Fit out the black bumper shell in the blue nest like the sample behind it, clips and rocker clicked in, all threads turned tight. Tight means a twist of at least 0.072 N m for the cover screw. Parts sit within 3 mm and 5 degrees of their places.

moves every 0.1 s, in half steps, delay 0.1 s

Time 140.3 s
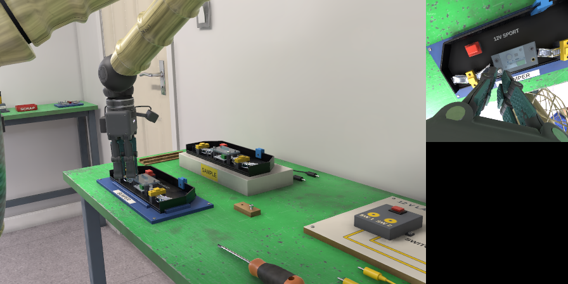C513 R442572499500600500505500400013e512450426

R506500483500402500500
R509500484500402500500
R510500487500404500500
R509500490500418500500
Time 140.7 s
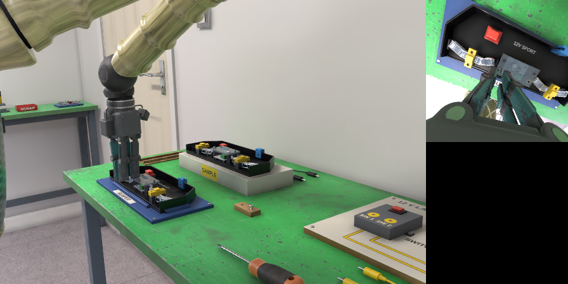C513 R443572495500600500571500429013e516454421

R509500495500436500487
R507500497500464500500
R502500499500494500500
R493500505500538500500
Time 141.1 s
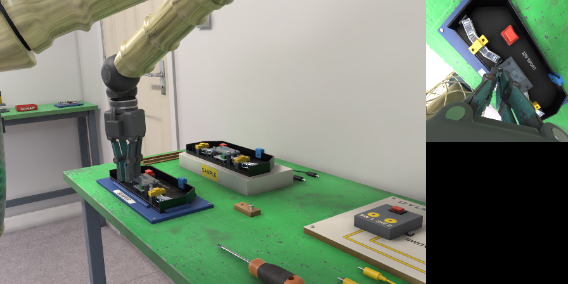C513 R445572494500600500592500461008e518456418

R488500509500578500500e490492519
R488500513500596500500e487490522
R489500515500598500500e486484520
R493500516500598500500e485484521
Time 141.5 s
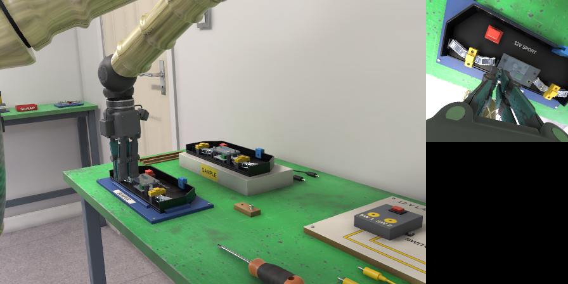C513 R443572496500600500557500418008e516454421

R496500517500598500500e486484518
R500500517500598500500
R502500516500596500500
R505500513500582500500
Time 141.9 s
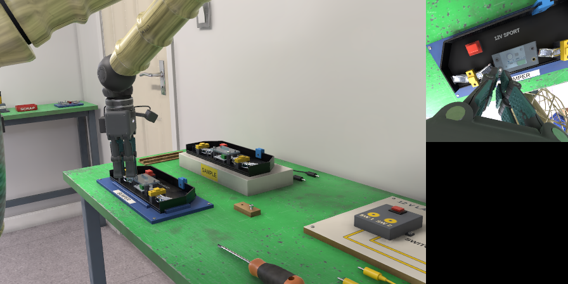C513 R442572500500600500488500401008e513451426

R505500509500564500510
R504500505500536500505
R502500499500506500500
R497500493500462500500
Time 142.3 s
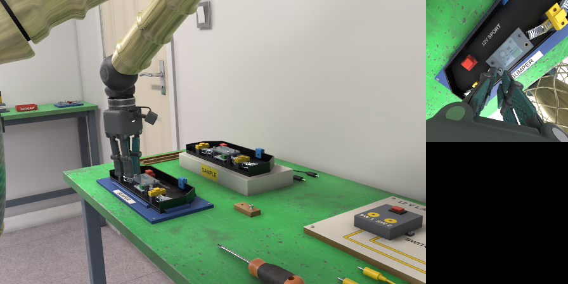C513 R443573501500600500452500412013e510448428

R495500487502424499500
R498500484502406499500e516524485
R499500481499402498500e519522482
R502500482499402498500
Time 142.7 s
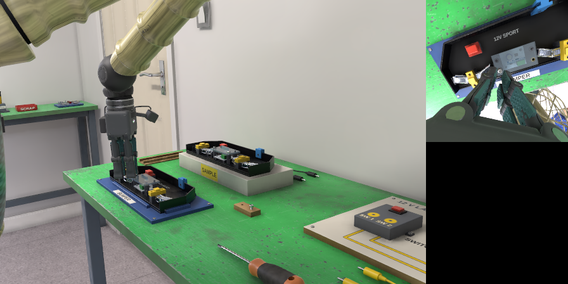C513 R442573498500600500505500400013e513451425

R505500485500402500500
R508500486500402500500
R511500485500404500500
R511500489500418500500
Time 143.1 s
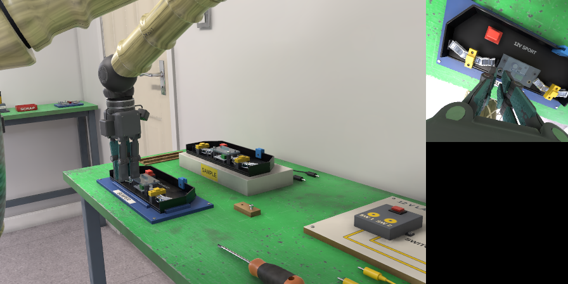C513 R443573495500600500571500429013e516454421

R509500495500436500487
R507500502500464500500
R504500505500494500500
R496502506500538500500e495500510
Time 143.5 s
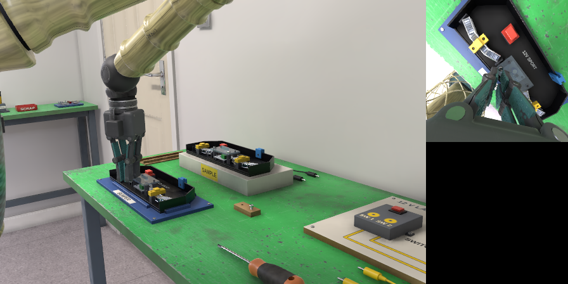C513 R445572493499600500592501461007e518456418

R490500513499578498500
R491500514500596500500e486486520
R492500518502600499500e486488520
R496502519502602499500
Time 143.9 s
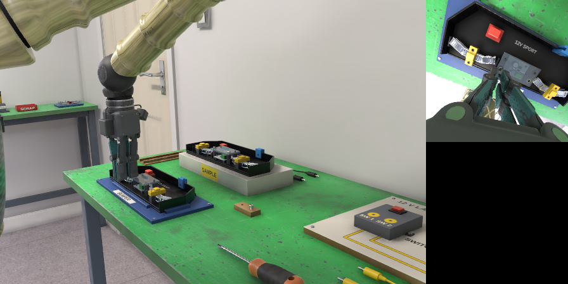C513 R442572495499600500559500419007e516454421

R501502519500602500500
R503500520500600500500
R507500519499598498500
R510500513499586498500
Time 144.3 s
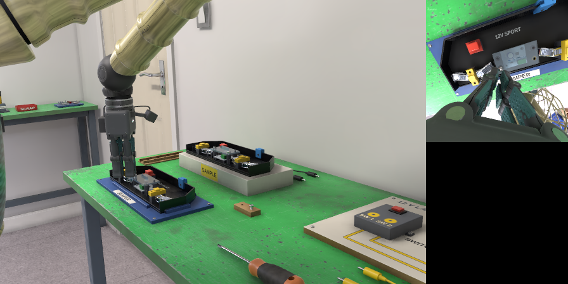C513 R441572499499600500490500401007e513451425

R510500509501568497510e490484506
R508500503501540497505e495494504
hold
hold
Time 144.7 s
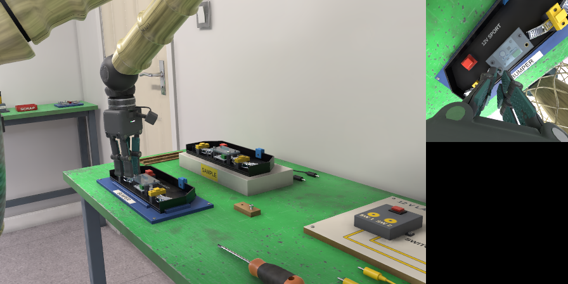C513 R443572501499600501452500412012e511449427

hold
hold
hold
R498500494500460500500
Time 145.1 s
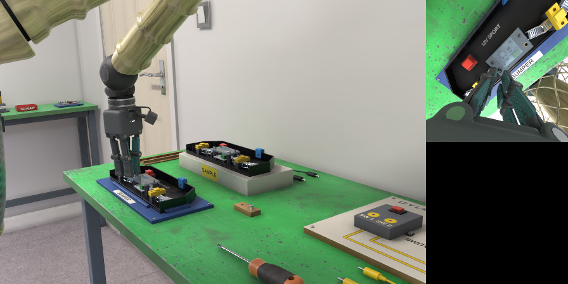C513 R443572501500600500452500413012e511448427

R495500487499420498500
R497502482499404498500
R499502481500402500500
R502500482500402500500e519522478
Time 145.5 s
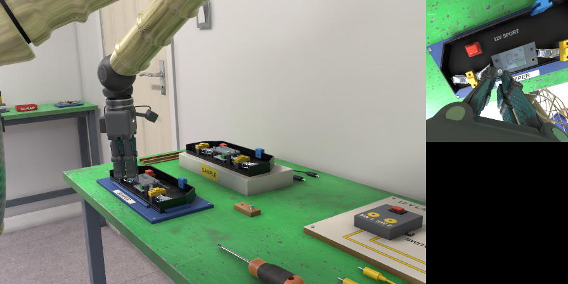C513 R442573498500600500506500400012e512450426

R504500483500402500500e517522478
R508500486500402500500e515518479
R510500487500406500500e515516479
R511500489499418498500e512514482
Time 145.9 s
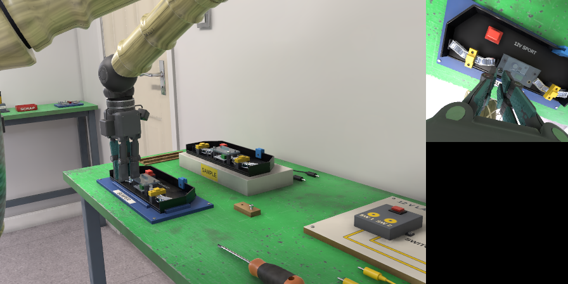C513 R443572495500600500571500429012e516455421

R510500492499436498487
R506500498500464500500
R500500500500494500500
R493500505500538500500
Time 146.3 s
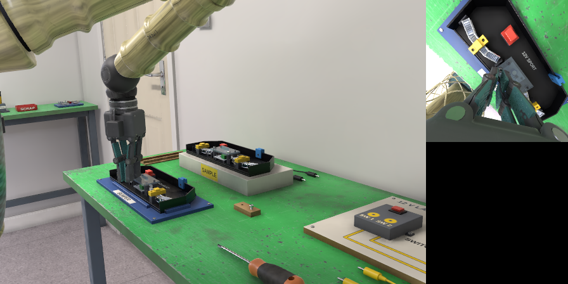C513 R445573494500600500592500461007e518457418

R488500509500578500500
R488500513500596500500
R491500514500598500500
R493498516501598502500e488490518
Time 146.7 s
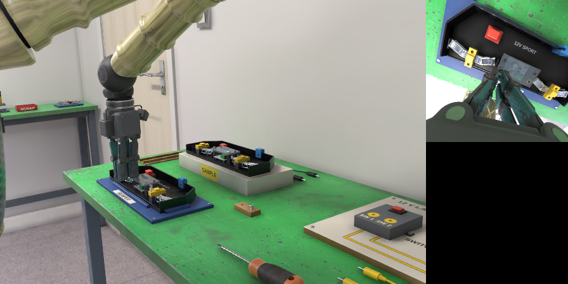C513 R443573496500600500557500418007e516454421

R496498519501598502500e489490515
R500500517500598500500e487486516
R502500516500596500500
R505498513500582500500
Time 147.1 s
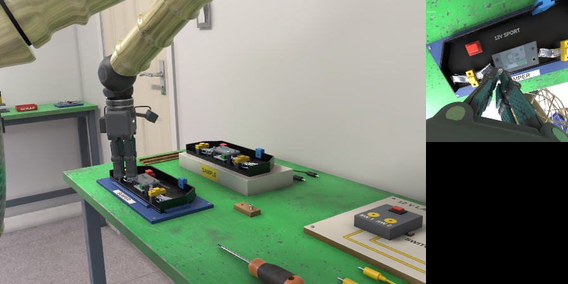C513 R442573500499600500489500401007e513452425

R506498510500564500510
R504500505499538498505
R502500499499508498500
R498500494500462500500
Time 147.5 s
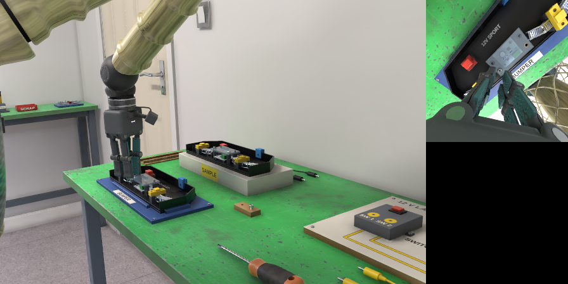C513 R443573501500600500452500412012e511448427

R495500487502422499500
R497500482502404499500e516520485
R499500481499402498500e521522481
R502500482499404498500
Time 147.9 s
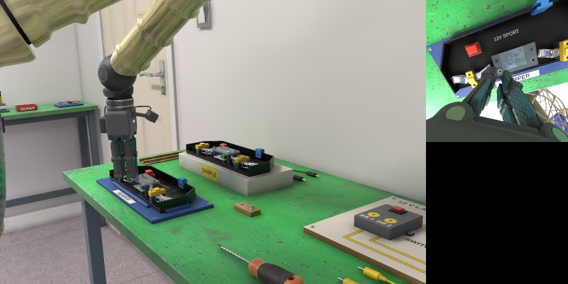C513 R442572498500600500506500400012e513451425

R505500485500402500500
R508500486500402500500
R509500486500406500500
R511500489500418500500
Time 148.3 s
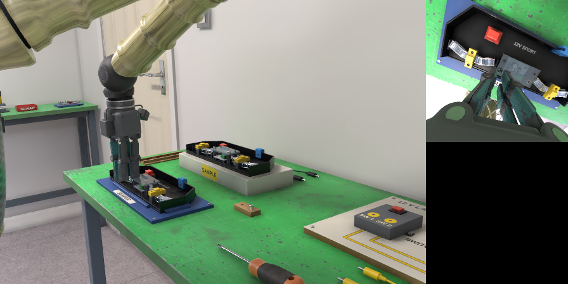C513 R443573495500600500571500429012e516455421

R510500494500436500487
R508500499500464500500
R503502501500494500500
R494502507500538500500e495500510
